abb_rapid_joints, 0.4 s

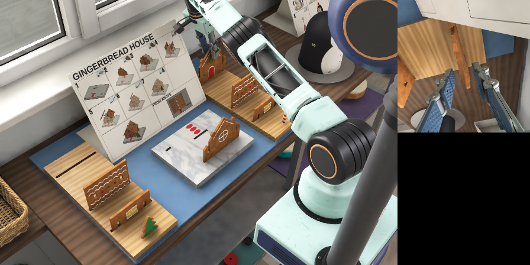R joints 14 78 -31 24 14 73 67, 695 -332 155, 0 -31 -95, 100 0 0, 34. Torso joints 427. Base. Camera -178 627 1052, 49 -51 -71, -72 -70 0
MoveAbsJ [14.0,78.1,-31.3,24.4,14.1,73.3,67.2], vmax, fine, tool0;
g_MoveTo 34.1;
Set_torso [427.2];
Set_base [0.0,0.0,0.0];

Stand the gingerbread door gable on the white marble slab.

MoveAbsJ [13.8,77.4,-31.0,26.1,14.3,72.1,66.9], vmax, fine, tool0;
g_MoveTo 0.1;
Set_base [-0.1,-0.1,0.0];
